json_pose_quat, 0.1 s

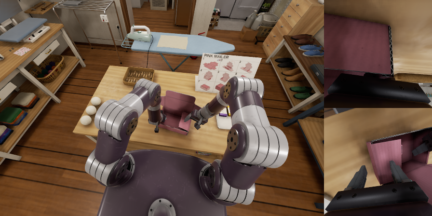R 411 -132 80, 7 34 -94, 19 92 34, 67. L 471 75 25, 60 -8 -80, 19 98 4, 14. Base. Camera 11 8 845, 54 7 -84, 13 -99 0
{"right": {"position": [0.411, -0.132, 0.080], "rotation": [0.018, 0.100, 0.980, 0.174], "gripper": 0.067}, "left": {"position": [0.471, 0.075, 0.025], "rotation": [0.317, 0.098, 0.943, -0.011], "gripper": 0.014}, "base": [0.000, 0.000, 0.000]}

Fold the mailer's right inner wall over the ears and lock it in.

{"right": {"position": [0.415, -0.116, 0.071], "rotation": [0.018, 0.100, 0.982, 0.162], "gripper": 0.062}, "left": {"position": [0.471, 0.074, 0.020], "rotation": [0.324, 0.097, 0.941, -0.005], "gripper": 0.013}, "base": [0.000, 0.000, 0.001]}
